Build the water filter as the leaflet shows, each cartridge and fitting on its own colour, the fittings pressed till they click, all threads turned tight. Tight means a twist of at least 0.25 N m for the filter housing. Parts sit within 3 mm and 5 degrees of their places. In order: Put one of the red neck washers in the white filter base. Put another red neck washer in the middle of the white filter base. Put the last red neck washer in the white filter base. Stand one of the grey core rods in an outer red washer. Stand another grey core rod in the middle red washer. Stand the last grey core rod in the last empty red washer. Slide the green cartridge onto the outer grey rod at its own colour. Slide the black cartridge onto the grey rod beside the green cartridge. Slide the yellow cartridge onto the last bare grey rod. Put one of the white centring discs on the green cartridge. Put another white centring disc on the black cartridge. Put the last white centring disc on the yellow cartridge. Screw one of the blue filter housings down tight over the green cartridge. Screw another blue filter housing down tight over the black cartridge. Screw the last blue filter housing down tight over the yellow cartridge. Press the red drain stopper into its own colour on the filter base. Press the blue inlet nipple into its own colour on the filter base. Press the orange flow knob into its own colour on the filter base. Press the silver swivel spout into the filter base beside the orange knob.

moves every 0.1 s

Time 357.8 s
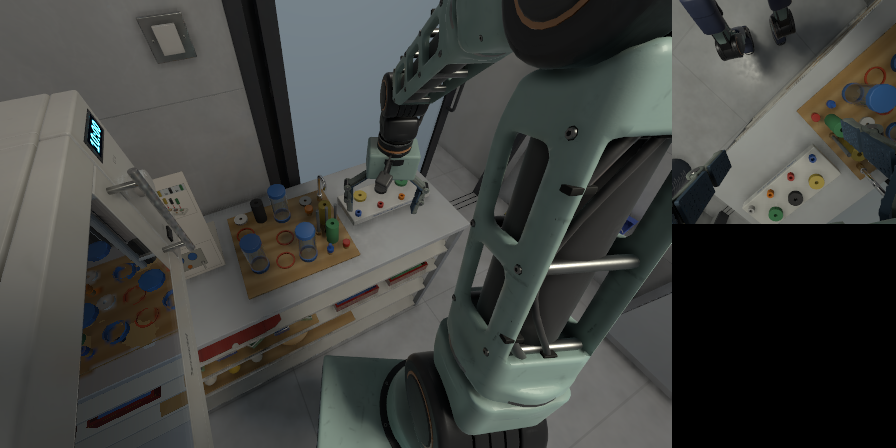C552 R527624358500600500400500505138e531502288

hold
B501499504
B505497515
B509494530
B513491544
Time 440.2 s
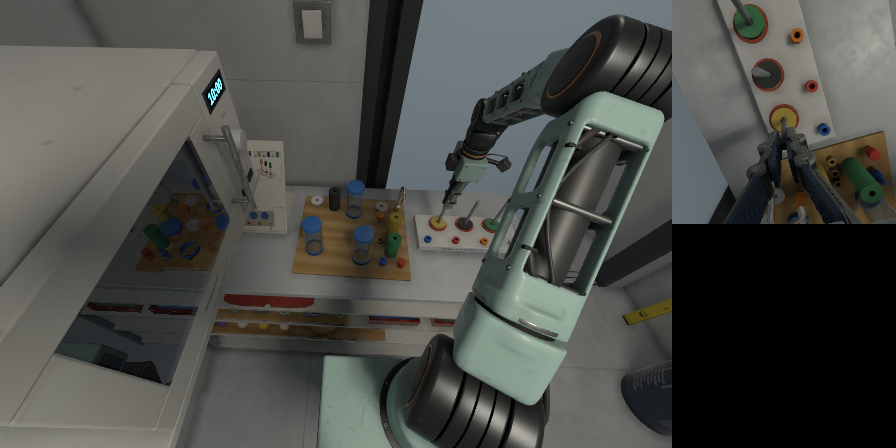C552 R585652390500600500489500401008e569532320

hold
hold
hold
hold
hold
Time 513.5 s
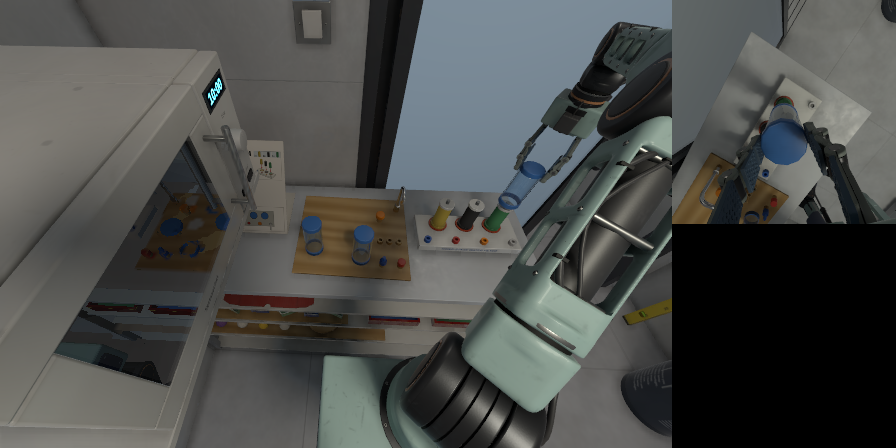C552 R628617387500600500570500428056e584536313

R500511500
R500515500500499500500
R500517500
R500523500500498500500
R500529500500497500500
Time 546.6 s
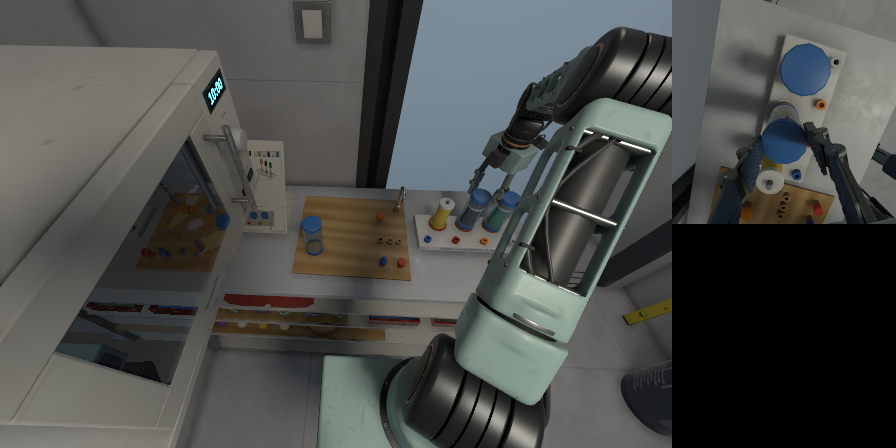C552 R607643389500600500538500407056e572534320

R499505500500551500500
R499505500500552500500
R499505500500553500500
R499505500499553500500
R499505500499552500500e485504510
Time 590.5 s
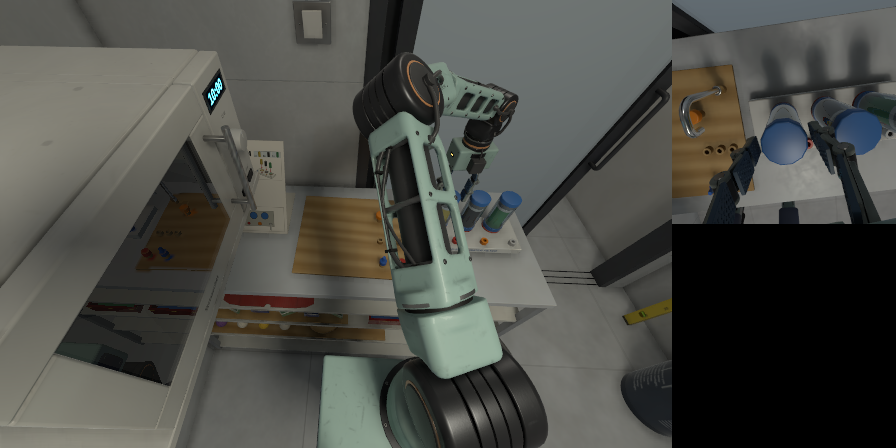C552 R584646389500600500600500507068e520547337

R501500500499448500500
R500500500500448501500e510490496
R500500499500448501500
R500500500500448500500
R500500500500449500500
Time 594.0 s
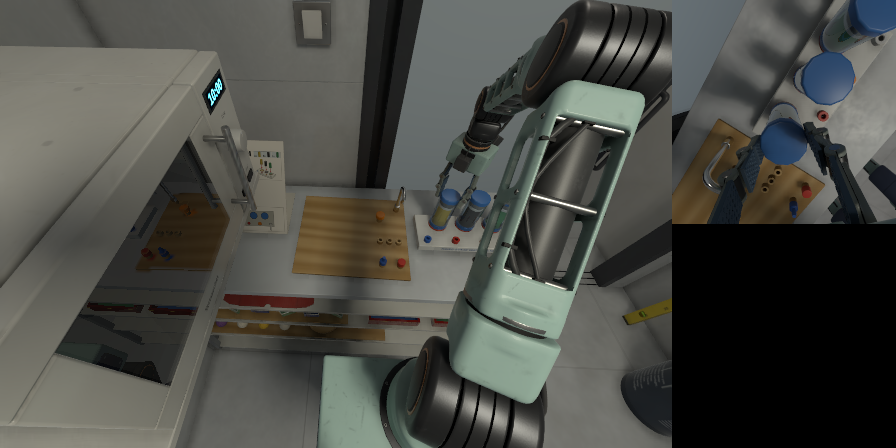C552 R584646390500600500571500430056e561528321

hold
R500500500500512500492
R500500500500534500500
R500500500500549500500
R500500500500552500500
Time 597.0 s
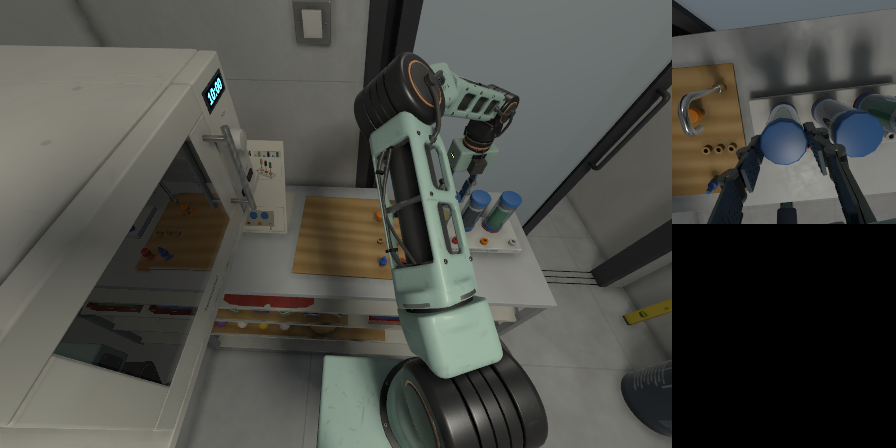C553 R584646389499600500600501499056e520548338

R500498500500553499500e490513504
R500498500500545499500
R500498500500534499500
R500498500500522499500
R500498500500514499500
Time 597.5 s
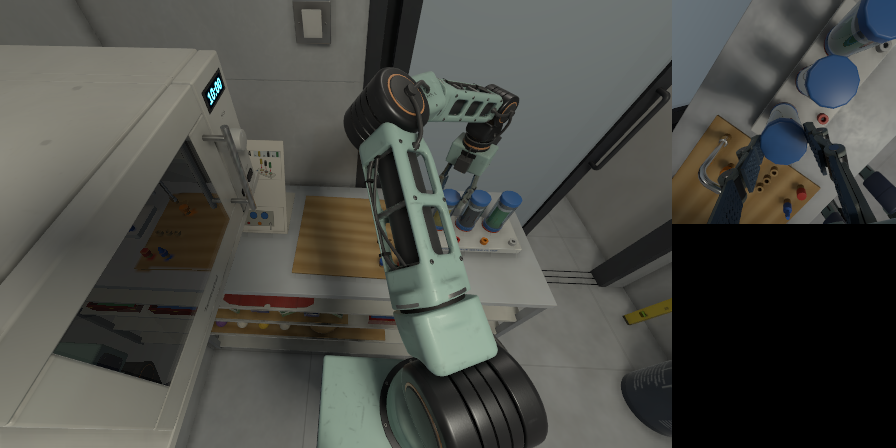C552 R584646389499600500575501434056e517553339

R500498500500509499500
R500498500500506499500
hold
hold
R500498500500504499512
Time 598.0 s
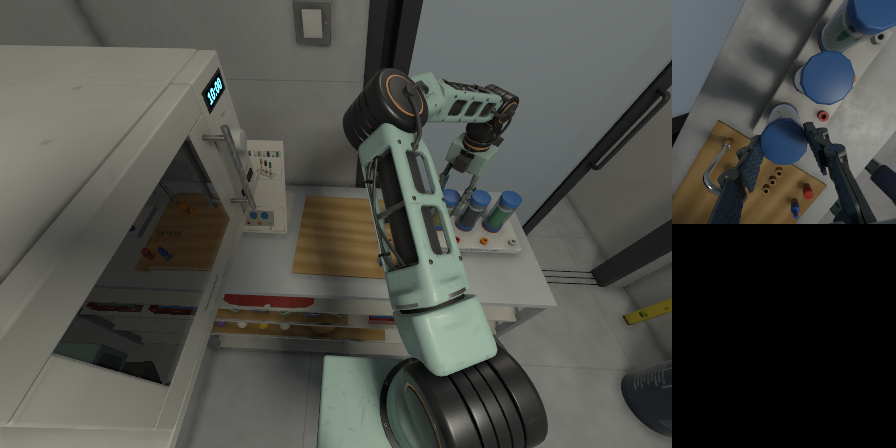C552 R584646389499600500569501428056e516553339

hold
hold
R500501499499501500500
R500496499
R499485499e498496498
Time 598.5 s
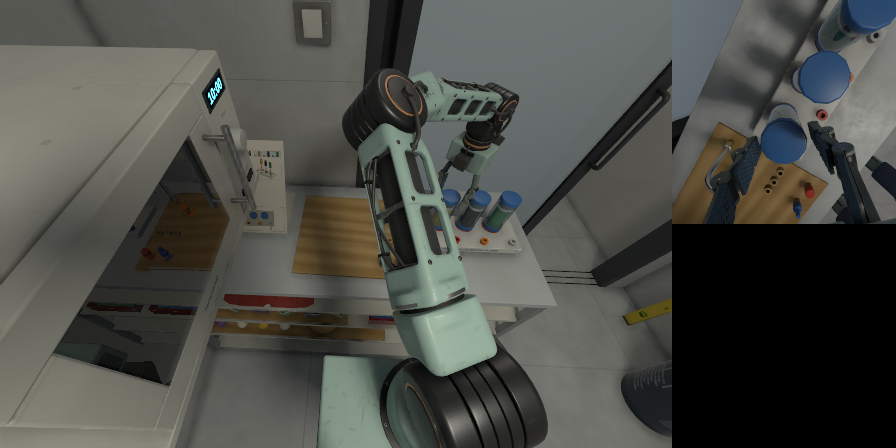C552 R584645389500600500567500426068e516553339

R496473497500494500500e495487493
R492465493500485500500e493477487
R486471485500474500500e489473483
R480487479500463500500e484474481
R477504476499457500500
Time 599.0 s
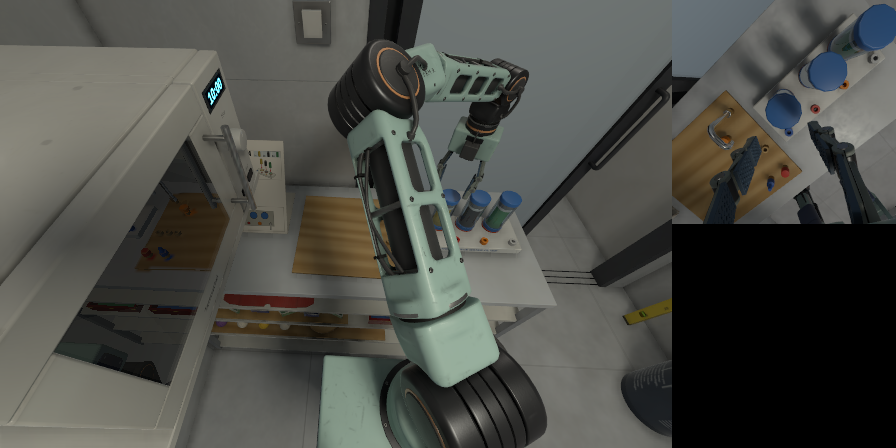C552 R578632383500600501590501457068e510541332

R476516475499455500500
R476522474499455500500
R476523474499454500500
R477523475499455500500
R476524475499455500500
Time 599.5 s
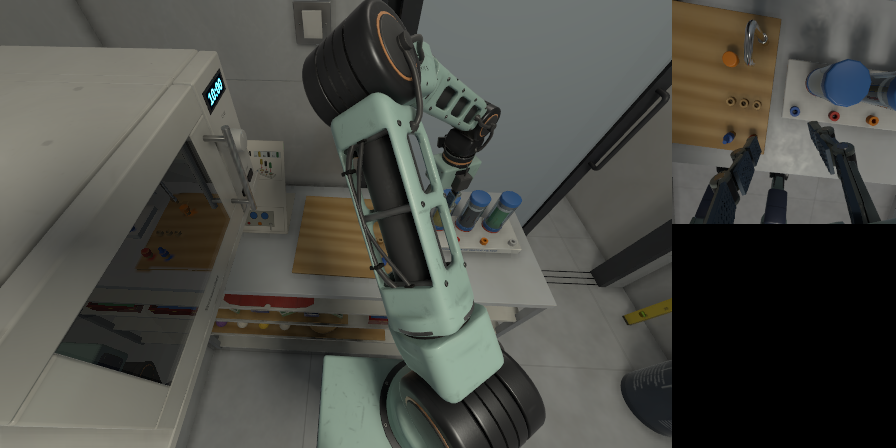C552 R565644369500600500591500540068e506530321

R475527473499465500500e495490488
R473532472500483500500
R475536474
R480538478
R487535485
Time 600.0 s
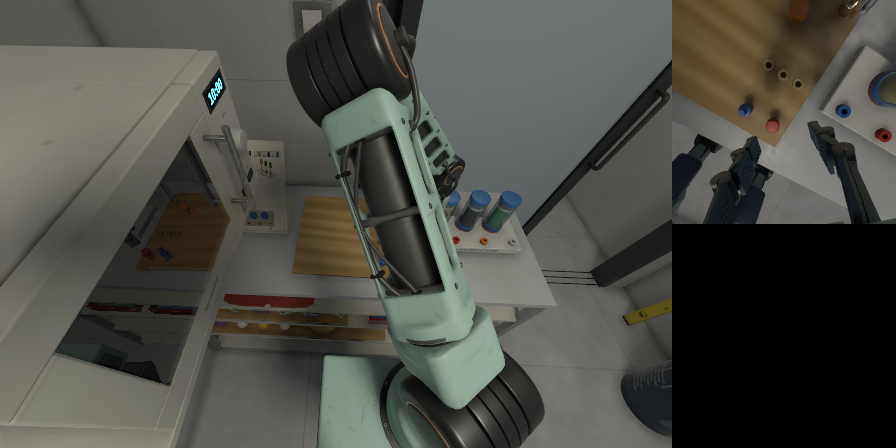C552 R551662355500600500574499567068e503529319

R494529492
R498520497
R500509499
hold
hold
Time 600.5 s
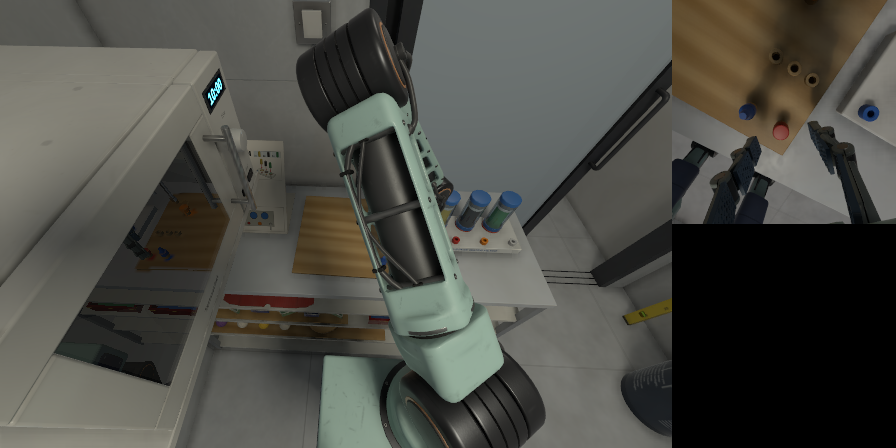C552 R549671353500600500574500567068e504533323

R497505501500500500474
R495511501
R497512500e498510507
R500510500
R500506500
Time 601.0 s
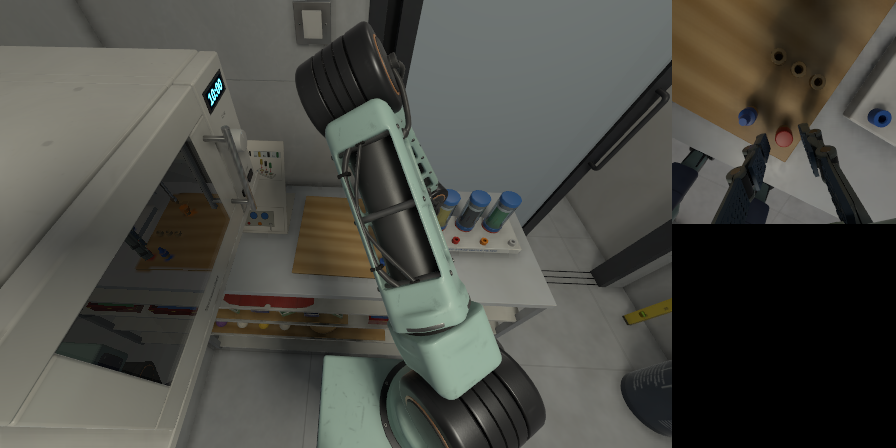C552 R548675353500600500574500567043e503536325

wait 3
R500500500500500500460
R500500500500500500460
R500500500500500500460
hold
hold
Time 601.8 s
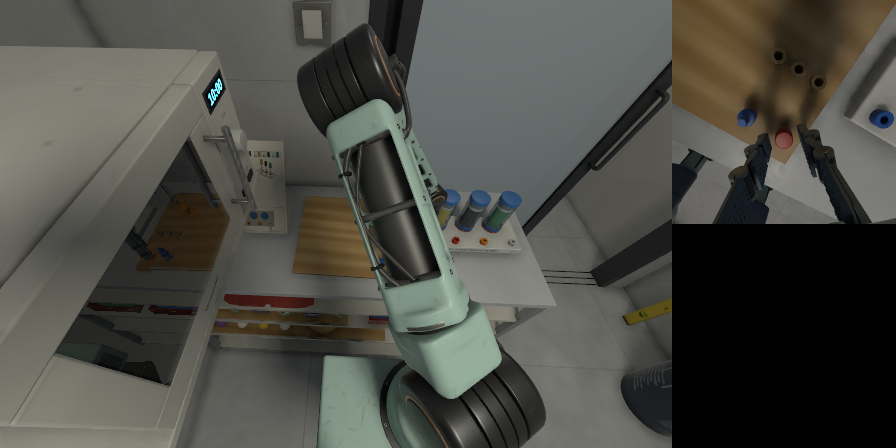C552 R548676353500600500574500567034e504536326

R500500500500500500466
hold
hold
R500498500
R500489501
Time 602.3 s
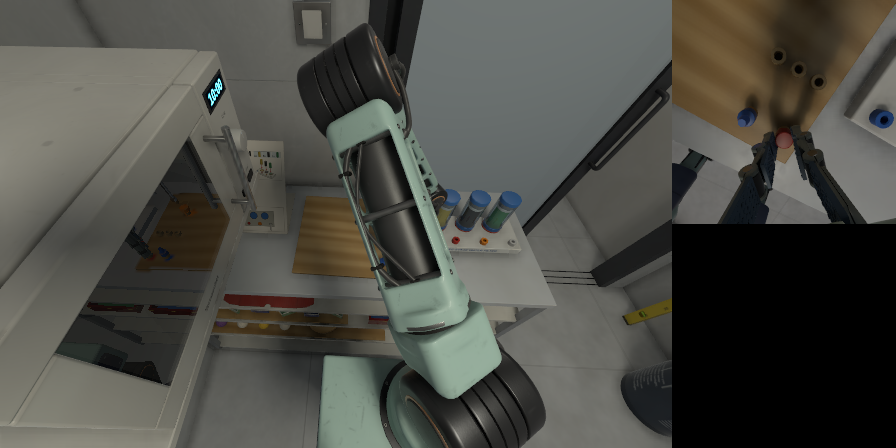C552 R548676353500600500574500567022e504536325

R502479502500501500500
R510470505500503500500
R520467508499506500500
R532473513499510500500
R543482518500514500500
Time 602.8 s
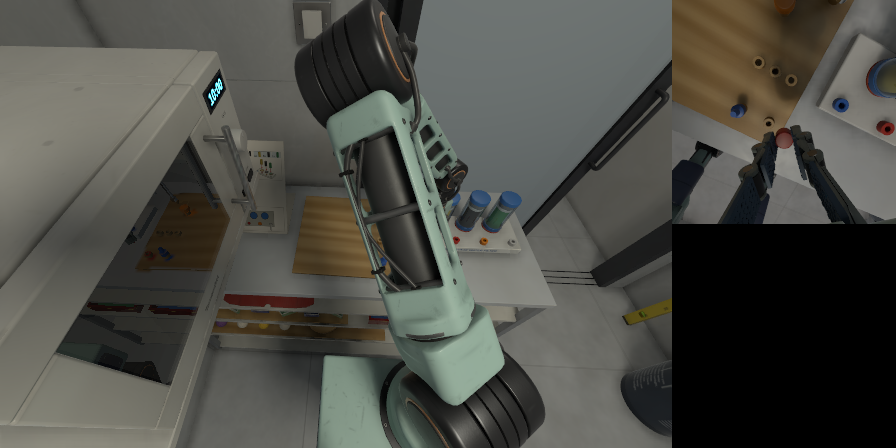C552 R554662356500600500579500562022e505531322

R548489520500516500500
R549491520500516500500e523518521
R549494519501515500500e524520521
R548497519501515500500e527520521
R544506518501514499500
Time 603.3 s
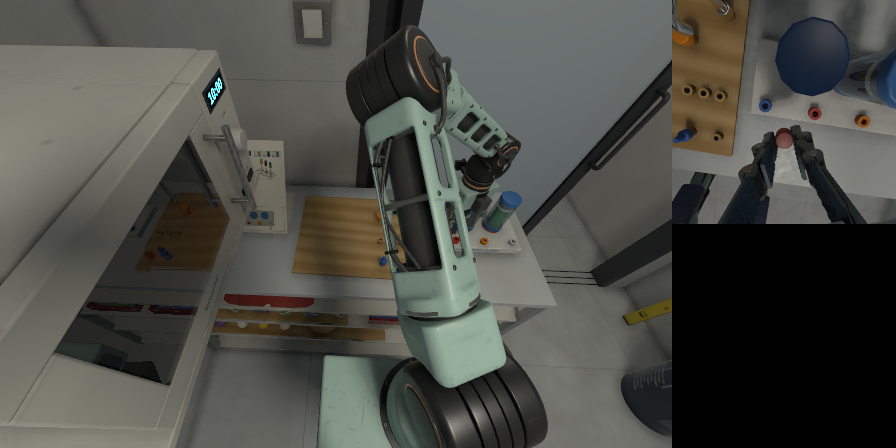C552 R583656368499600499594501533022e519540333

R536516515501512499500
R522522509501508500500
R510522504
R502514502501501499500
hold
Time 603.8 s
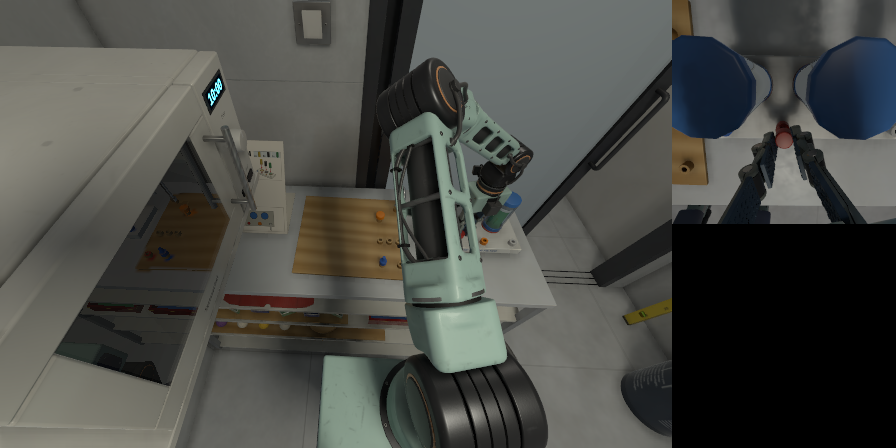C552 R594666372500600500598500521022e528550340

hold
hold
hold
R499500500
R498501500
R499502500
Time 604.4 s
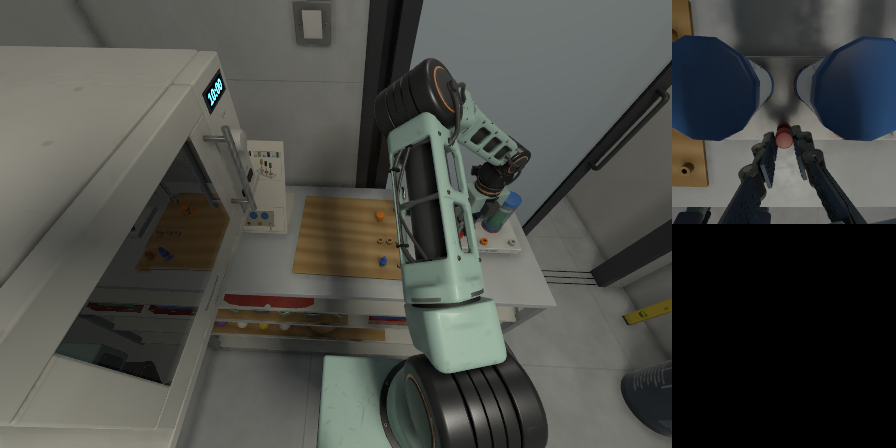C552 R594666372500600500598500521022e528550340

R500505500
R500508500
R500510500
R500510500
R500506500
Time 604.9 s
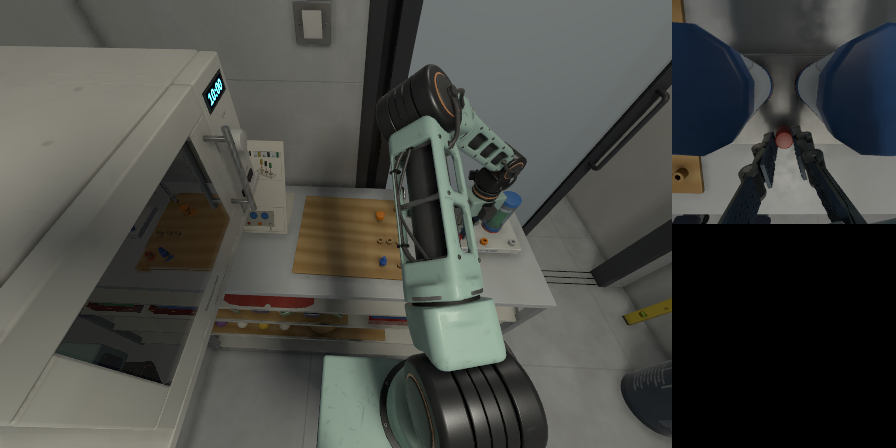C552 R594670372500600500598500521022e529552341

hold
hold
R500506500
R500509499
R500512499
R500514499
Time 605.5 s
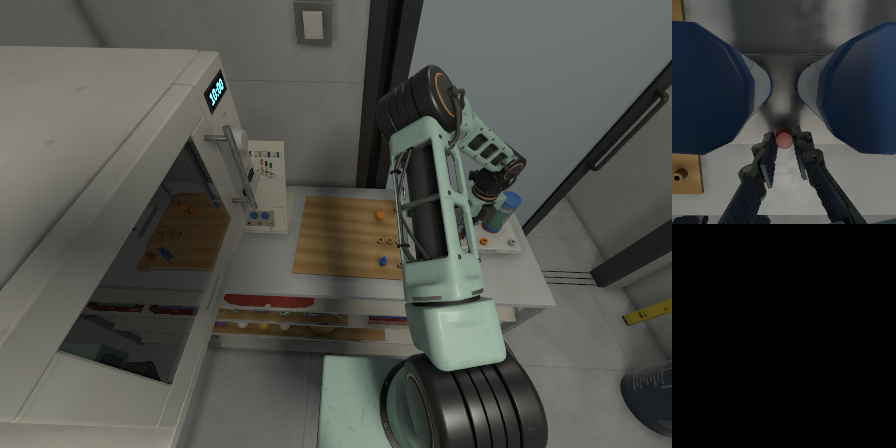C552 R594670373500600501598500521022e529552341

hold
hold
R500508500
R500504499
R500503499
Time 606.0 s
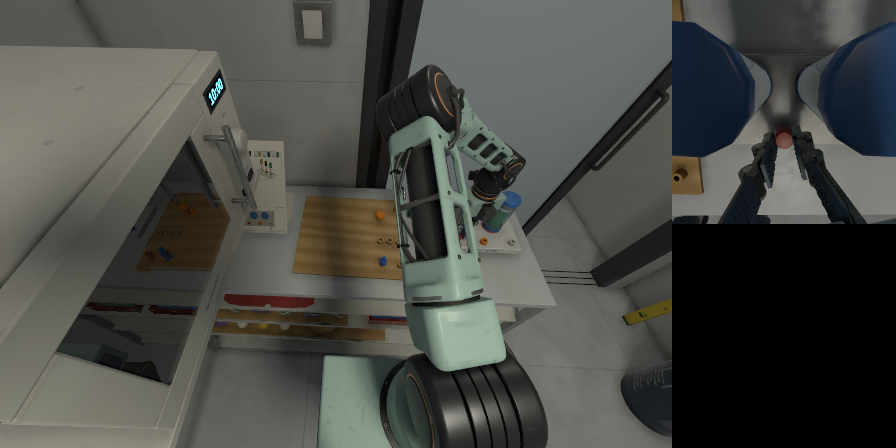C552 R594670373500600500598500521022e529552341

hold
hold
R500500500
R500499500
R500498500
R500498500499500501500
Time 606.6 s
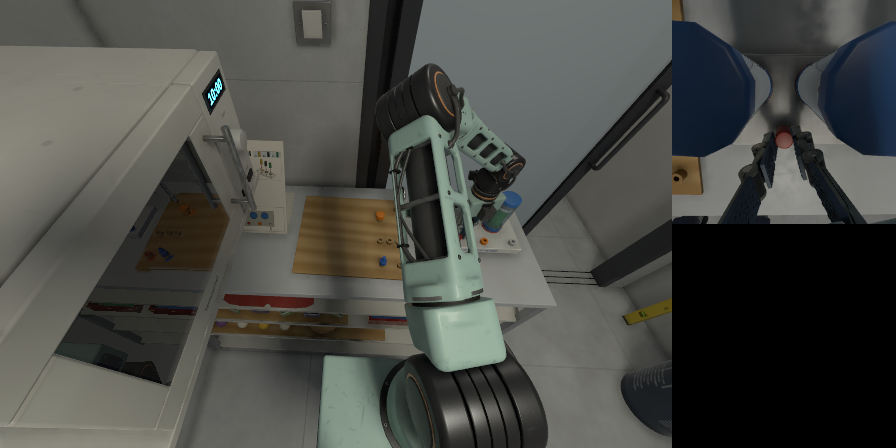C552 R594670372501600500598499521022e528552340

hold
hold
R500498499500500501518
hold
hold
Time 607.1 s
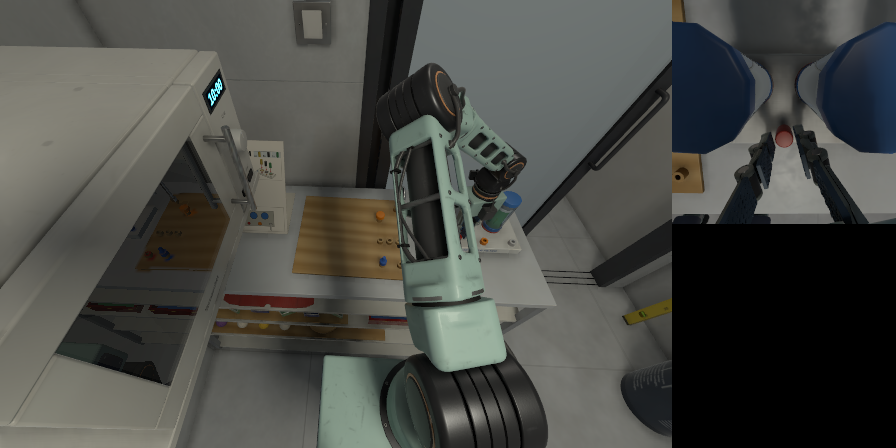C552 R594670372500600500598500521035e529552340

hold
R500499500
R497489499500499500500
R492478498500497500500e488487493
R478472494500492500500
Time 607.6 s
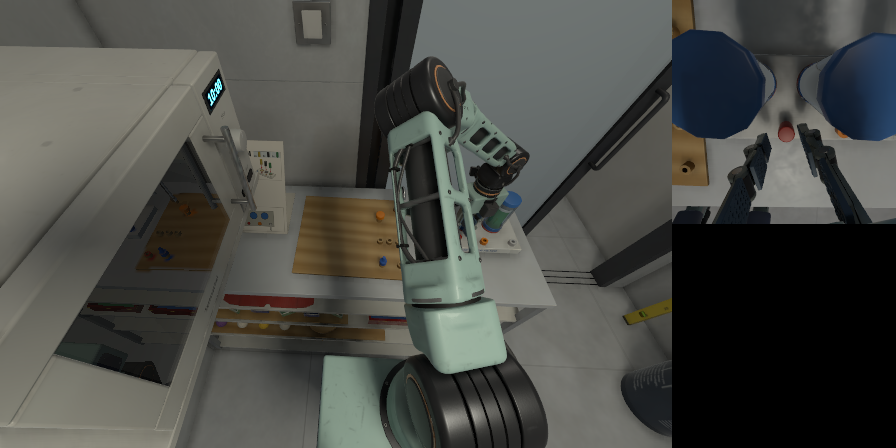C552 R593666372500600500598500522040e526549339

R464474490500487500500
R453481486500484499500
R446489483499481500500
R444495483499480500500
R443497483499480500500
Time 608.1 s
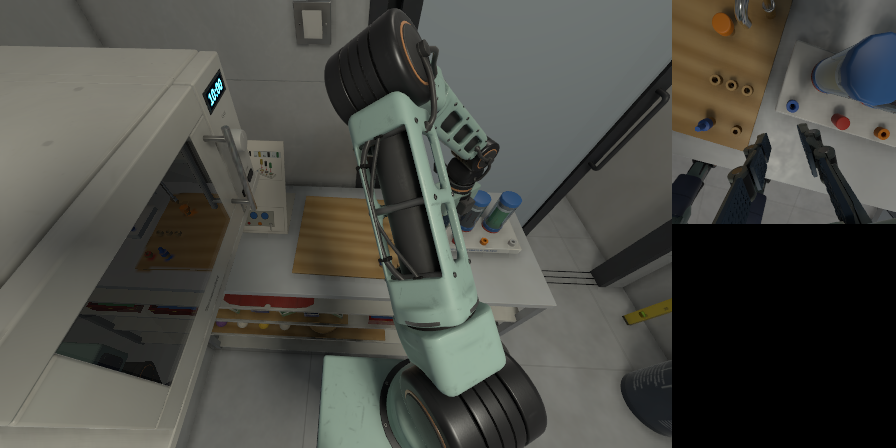C552 R567656364500600501585499552040e509532325

R443498483499480500500e471483471
R446500483499481501500e474486472
R449509484499482501500
R457518487499485500500
R473524492499490500500
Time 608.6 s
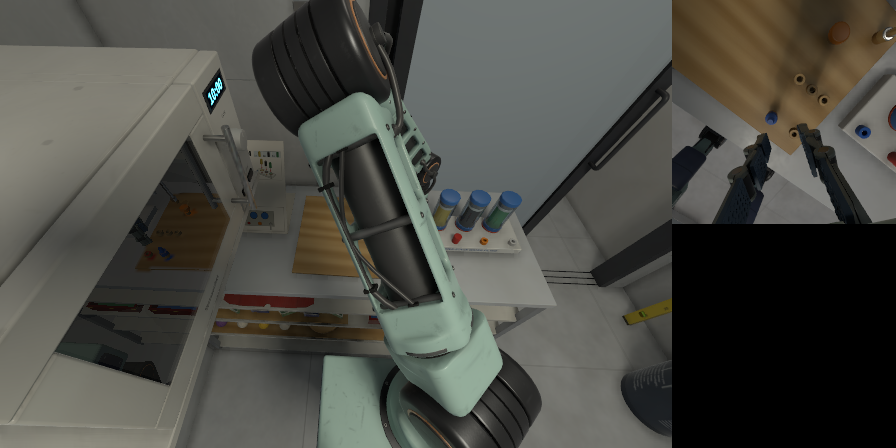C552 R540658356500600500564500577040e496526312

R487524496
R497516498500499501500
hold
hold
hold
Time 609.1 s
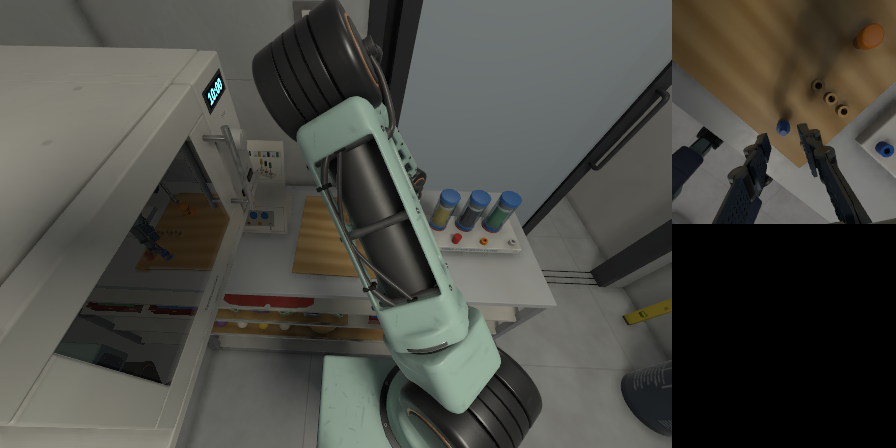C552 R535666354500600500559500581040e496529315

R499511500
R499521500
R500523500
R500519500
R500511500
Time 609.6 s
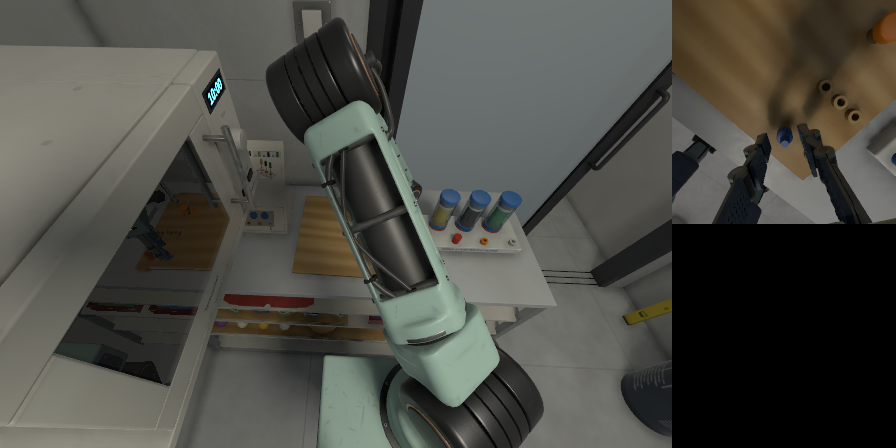C552 R534675354500600500559500581040e497534320

hold
hold
R500500500500500500460
hold
hold
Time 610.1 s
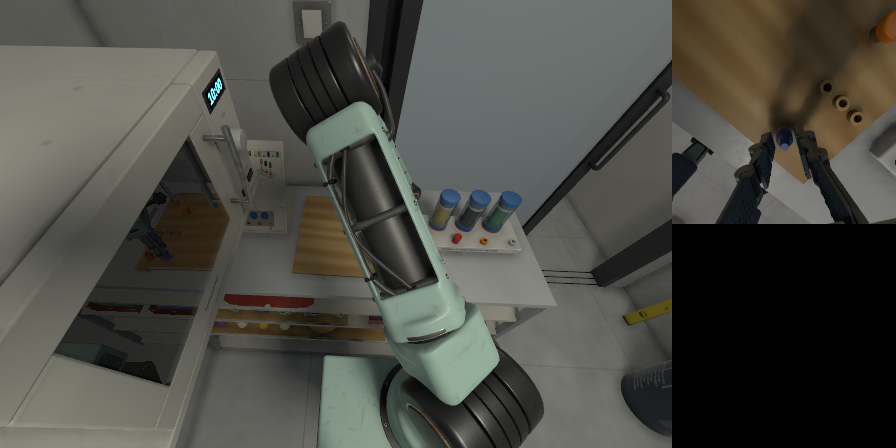C552 R534676354500600500559500581029e497535321

hold
hold
hold
R500498500
R500489501500499500500
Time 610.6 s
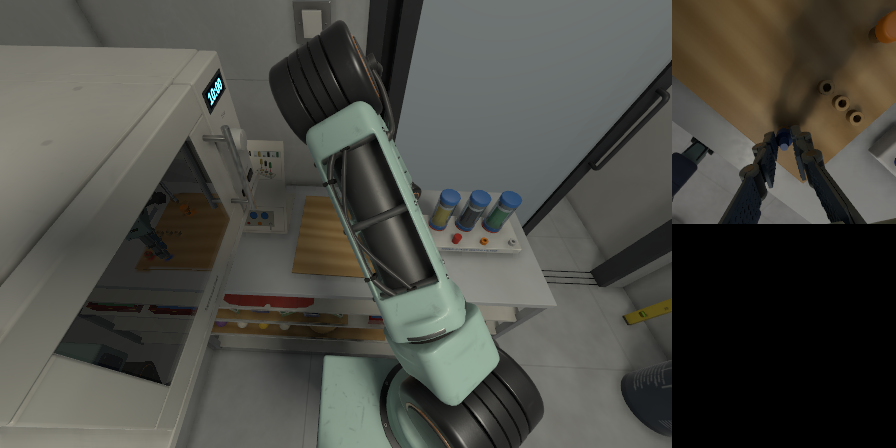C552 R534675354500600500559500581020e497534321

R502479501500497500500
R508470504500488500500
R515465508500478500500e510481487
R523472512499467500500e518486496
R529483515499459500500e527491506
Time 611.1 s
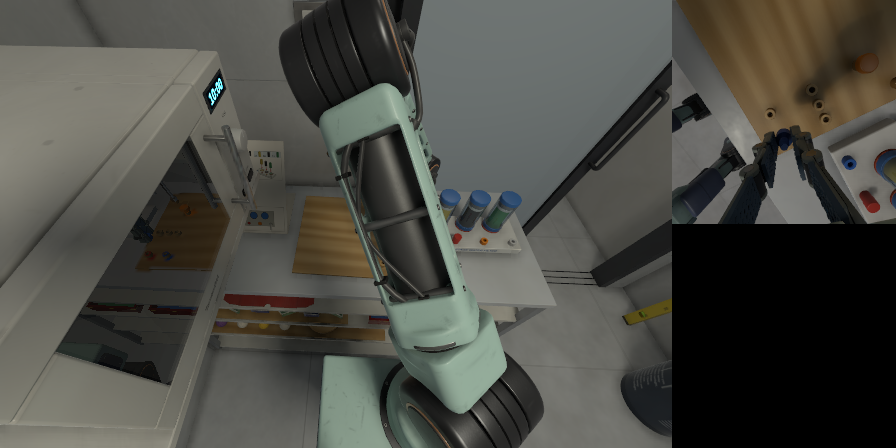C552 R542660358500600500521500598020e502525315

R531490516499456500500e531495510
R531491516499455500500e532496509
R530492516500456500500e531497508
R531493516500456500500e531498507
R531495516500455500500e531501508
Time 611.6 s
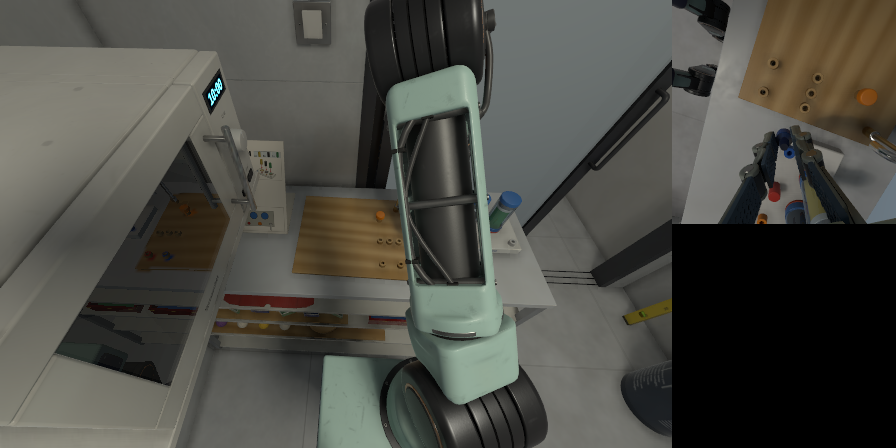C552 R560655367501600500440501580020e519523320

R530499516500455501500e532504509
R527511514500460500500
R523521511501466500500
R515525508501478500500
R507522503500490500500
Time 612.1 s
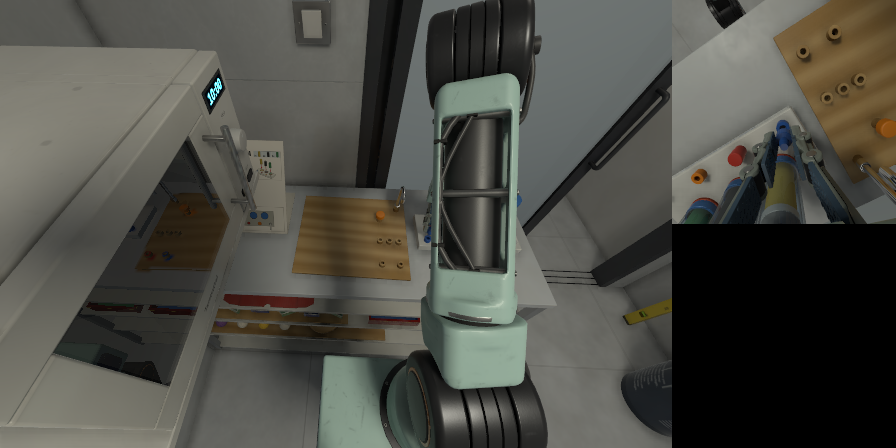C552 R572664373500600500405500532020e535529327

R501514500
hold
R500500500
hold
hold
hold
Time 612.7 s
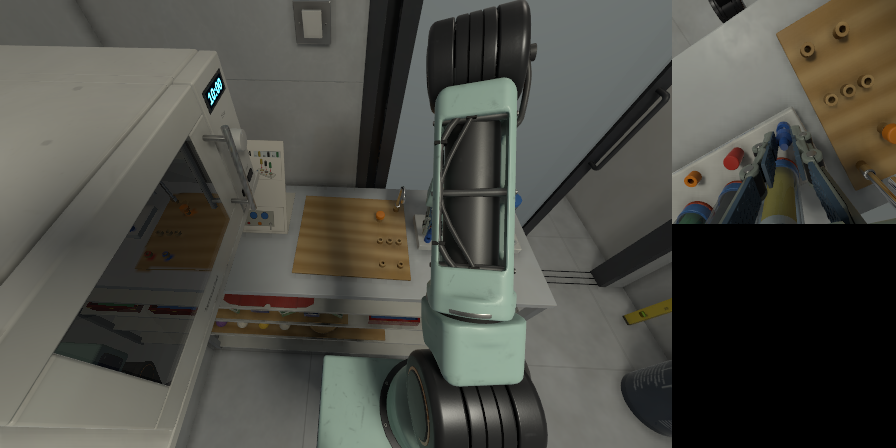C552 R572666373500600500405500531020e536531328

R501501501
R501505501
R500509500
R500511500
R500512500
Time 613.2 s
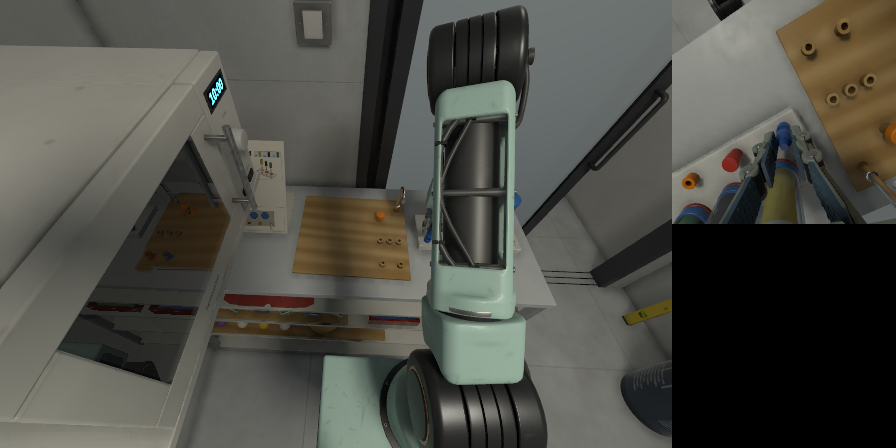C552 R572668374500600500405500531020e537532330

R500513500
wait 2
R500508500
R500503501
R501502502
R501502503
